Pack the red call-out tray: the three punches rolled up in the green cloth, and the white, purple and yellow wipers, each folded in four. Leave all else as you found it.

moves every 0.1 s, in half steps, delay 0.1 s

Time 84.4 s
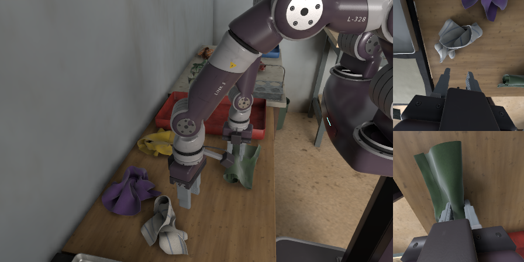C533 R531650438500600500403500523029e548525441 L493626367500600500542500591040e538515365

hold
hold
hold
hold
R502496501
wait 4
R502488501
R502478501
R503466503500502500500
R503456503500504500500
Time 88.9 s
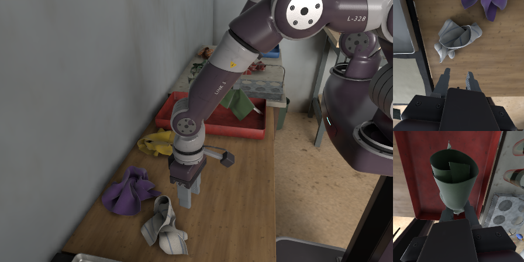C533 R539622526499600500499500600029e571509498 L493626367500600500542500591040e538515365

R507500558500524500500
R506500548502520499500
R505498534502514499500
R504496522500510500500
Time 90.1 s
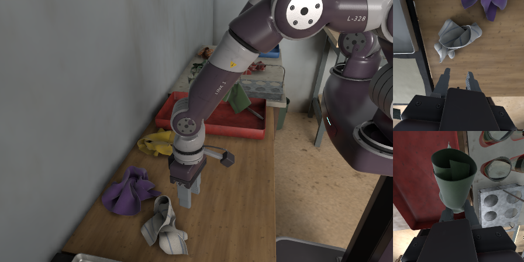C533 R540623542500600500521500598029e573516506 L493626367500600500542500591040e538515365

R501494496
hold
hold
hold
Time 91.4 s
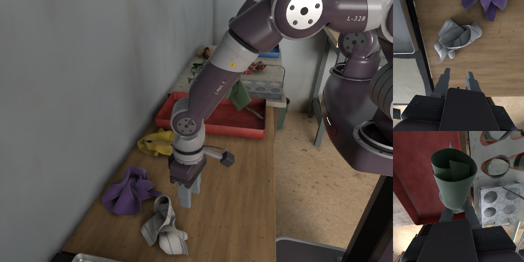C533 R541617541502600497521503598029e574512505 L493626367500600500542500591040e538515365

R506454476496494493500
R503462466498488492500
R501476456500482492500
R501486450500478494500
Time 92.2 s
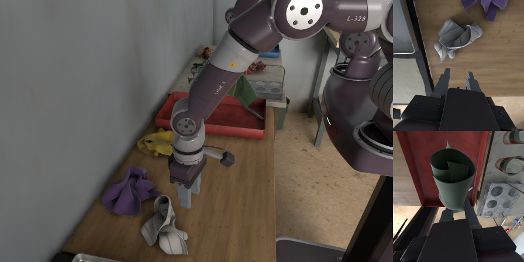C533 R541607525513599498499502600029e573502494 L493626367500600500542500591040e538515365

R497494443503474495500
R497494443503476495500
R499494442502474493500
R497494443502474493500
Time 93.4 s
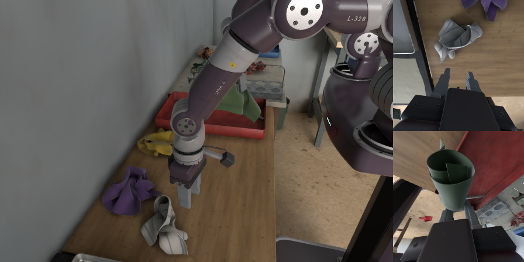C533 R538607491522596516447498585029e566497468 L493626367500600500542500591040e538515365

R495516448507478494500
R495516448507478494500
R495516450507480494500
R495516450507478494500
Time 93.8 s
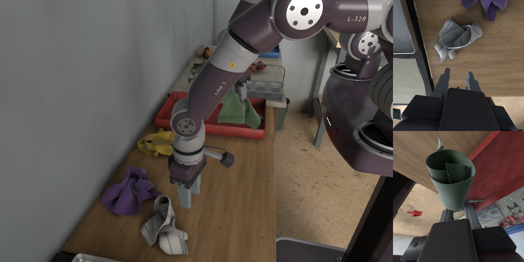C533 R537611478523594527432497573029e562500459 L493626367500600500542500591040e538515365

R495516450509478494500
R495514450509478496500
R495514450507478494500
R493516450507480494500
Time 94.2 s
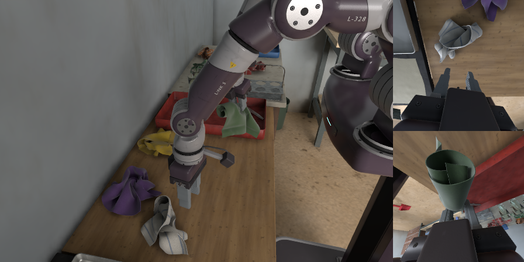C533 R535615469523591535422496562029e559504449 L493626367500600500542500591040e538515365

R493516450509478494500
R493516450507478494500
R495516450507478494500
R494516452507478496500
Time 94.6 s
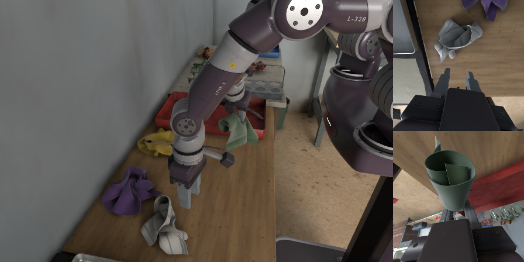C533 R533619458521587544412496548029e556510439 L493626367500600500542500591040e538515365

R494514452509478496500
R493514450507480494500
R495514456507480494500
R497512464505484497500
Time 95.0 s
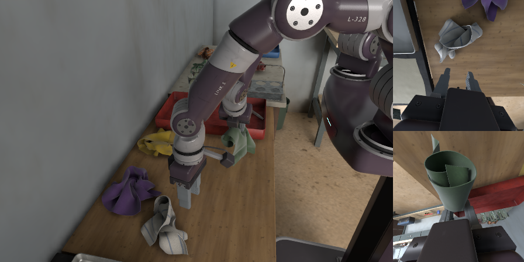C533 R531624446516583553405498532029e555516428 L493626367500600500542500591040e538515365

R497508474503488497500
R500502484504492499500
R500498494502496499500
hold
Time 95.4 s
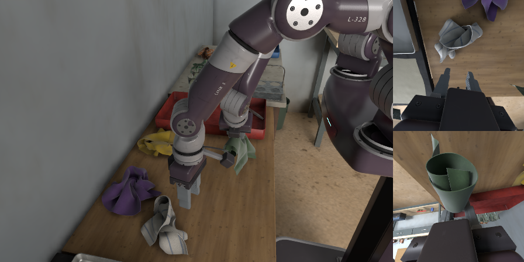C533 R530626440513581557403500523029e556521422 L493626367500600500542500591040e538515365

hold
hold
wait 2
R503498503
R503498505
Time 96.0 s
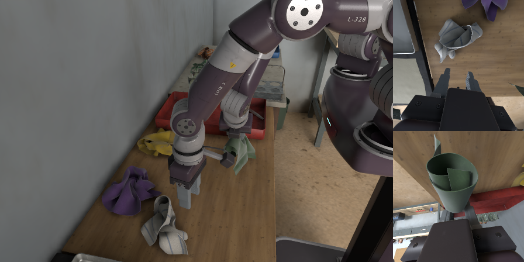C533 R530626439513581557402500522029e556521422 L493626367500600500542500591040e538515365

hold
hold
hold
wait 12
R506500498
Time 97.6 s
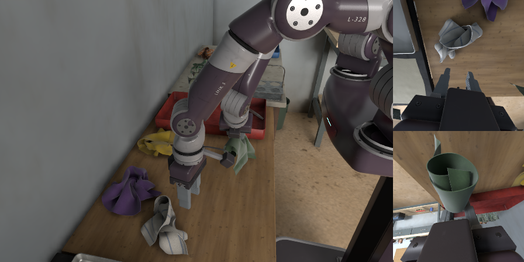C533 R530626440513581557402500522029e556521422 L493626367500600500542500591040e538515365

R510504497
R516510498
R522514496
R523520494
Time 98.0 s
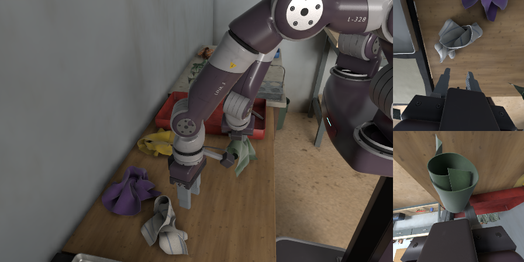C533 R531628439513581557402500522029e556522422 L493626367500600500542500591040e538515365

R523524494
R520528497496500501500
R512530499494500502500
R502532501492500502500
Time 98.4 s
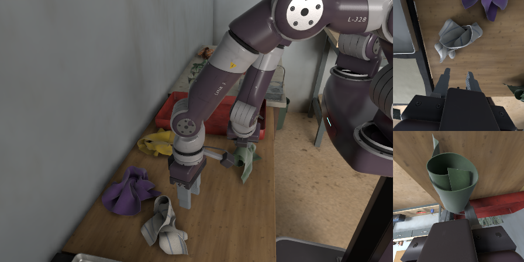C533 R536635438512582556402500522029e556525420 L493626367500600500542500591040e538515365

R496534501490500503500
R492532502486500504500
R490530503485500504500
R490526503483500505500
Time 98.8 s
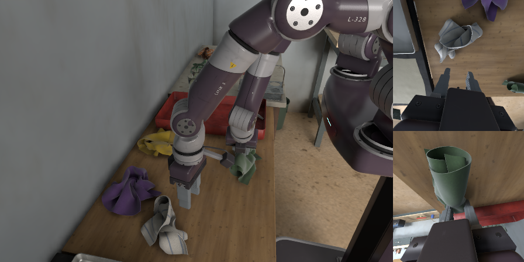C533 R534642438511586549402500522029e554529421 L493626367500600500542500591040e538515365

R490522503481500505500
R490518503479500506500
R490516503477500506500
R490514503477500506500
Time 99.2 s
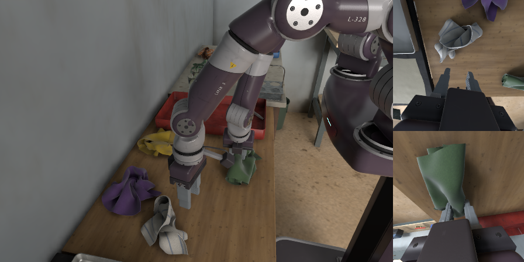C533 R532647438509592539402500522029e552530426 L493626367500600500542500591040e538515365

R490512503477500506490
R490512503477500506490
R490510503479500506490
R492510502479500506500
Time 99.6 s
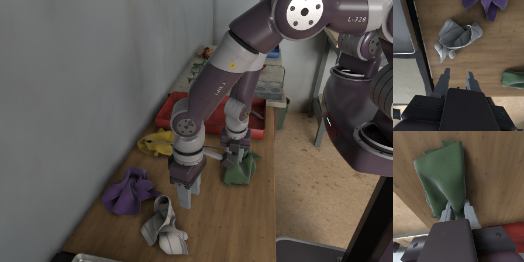C533 R530651439505597522402500522028e550529433 L493626367500600500542500591040e538515365

R494508500477500506500
R496510501479500506490
R495510503483500505490
R497512503488500503495
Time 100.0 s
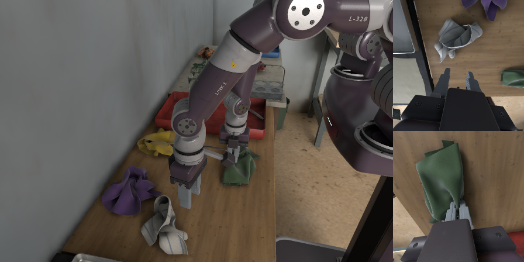C533 R528652438501600505402500522011e548528439 L493626367500600500542500591040e538515365

R499512502494500502495
R501512502498500501495
R503512503
hold
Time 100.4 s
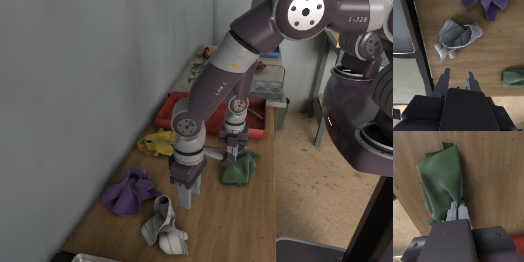C533 R528652438500600500402500522007e547528442 L493626367500600500542500591040e538515365

hold
Re488506501
hold
hold
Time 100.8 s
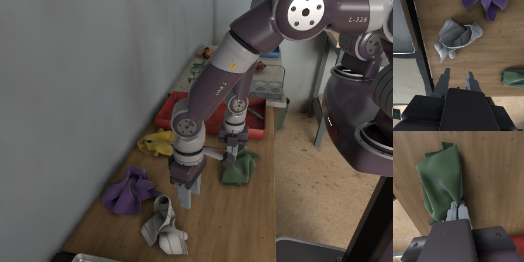C533 R528652439500600500402500522007e546528442 L493626367500600500542500591040e538515365

hold
R502512501499500502505
R503510503499500502517
R503502503
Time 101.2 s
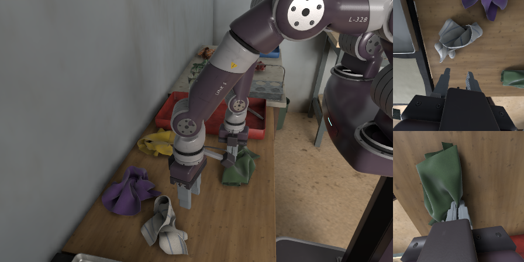C533 R528652439500600500402500522007e546528442 L493626367500600500542500591040e538515365

R505494503500500500530
R505476503500502500500
R505458505500506500500
R506448509500508500500
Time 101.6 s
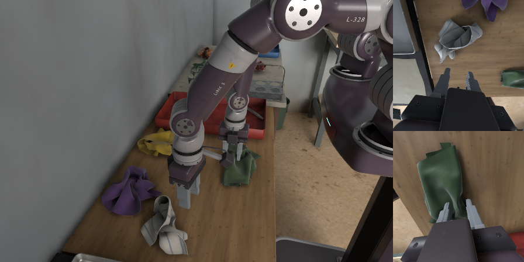C533 R528649439500600500403500523037e547526442 L493626367500600500542500591040e538515365

R508446514500512500503
R508454523500518500500
R511466532500524500500
R513478542500530500500
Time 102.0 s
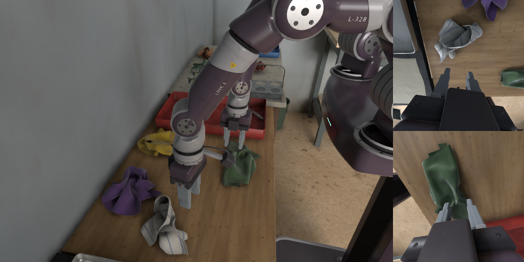C533 R529639443499600500406499534040e551516445 L493626367500600500542500591040e538515365

R517486549500534500500
R518492551499534498500
R518492551499536498500
R520494553500536500500
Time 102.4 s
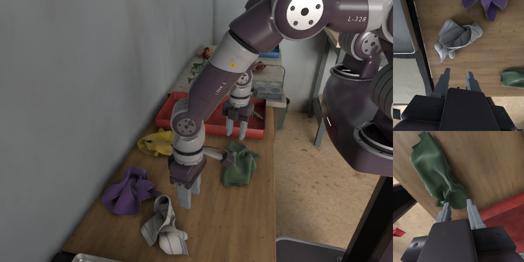C533 R532636452499600499415500553040e553512453 L493626367500600500542500591040e538515365

R518492553500536500497
R518492553500536500497
R518492551500536500500
R518492551502534499500
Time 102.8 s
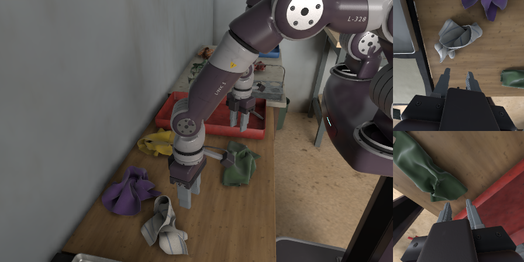C533 R536635465499600499436500577037e555510462 L493626367500600500542500591040e538515365

R518492553502534499500
R518492553500536500500
R518492551500536500500
R518494551500536500500
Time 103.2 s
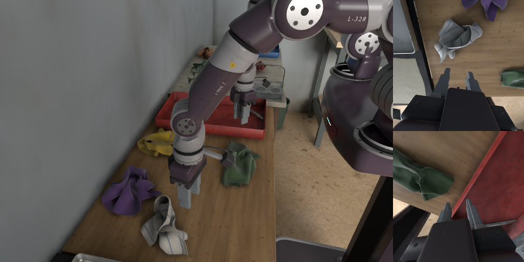C533 R539633476499600499459500591037e557509470 L493626367500600500542500591040e538515365

R518494551500536500500
R520496551500536500500
R519498549502536499500
R519500547502536499500
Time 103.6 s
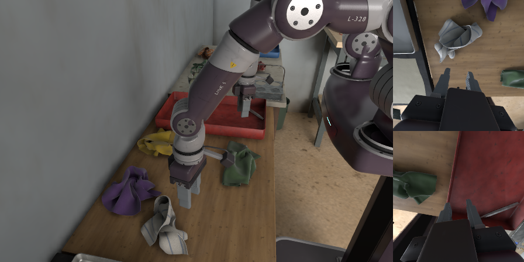C533 R543632487499600499484501599037e561508479 L493626367500600500542500591040e538515365

R518500545500536500500
R519502542500534500500
R519504542500534500500
R518504545500536500500
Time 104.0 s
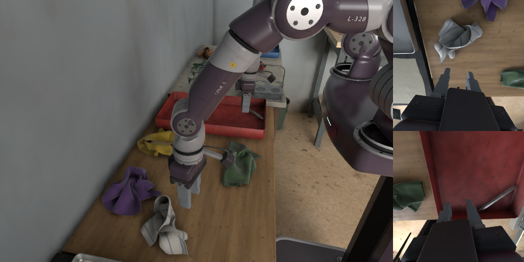C533 R546633496499600499511501599037e564509486 L493626367500600500542500591040e538515365

R517502543499536498500
R519502542499536498500
R519502542502536499497
R520502544502536499497
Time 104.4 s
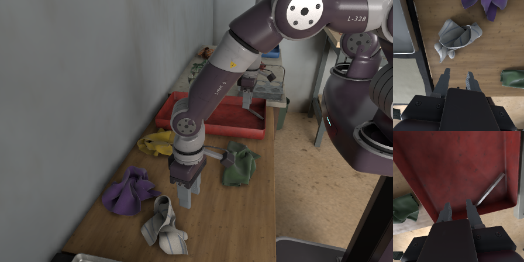C533 R550634506500600499538501593036e567510493 L493626367500600500542500591040e538515365

R519504542500534500500
R519504542500534500500
R518502545500536500500
R517502543500536500500
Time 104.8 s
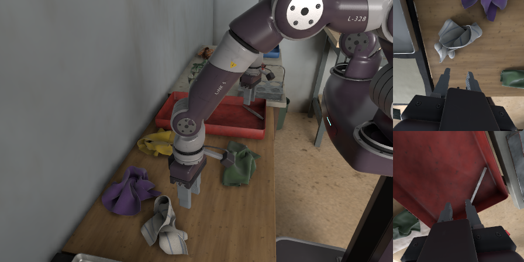C533 R553635514500600499558501581034e571512499 L493626367500600500542500591040e538515365

R517502543502536499500
R516502537502532499500
R514502531500526500500
R512500522500518500500
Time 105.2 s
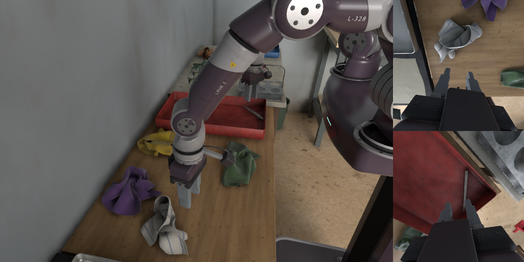C533 R557636524500600499579501562034e574514505 L493626367500600500542500591040e538515365

R508498514502512501500
hold
R502498501500502500500
hold
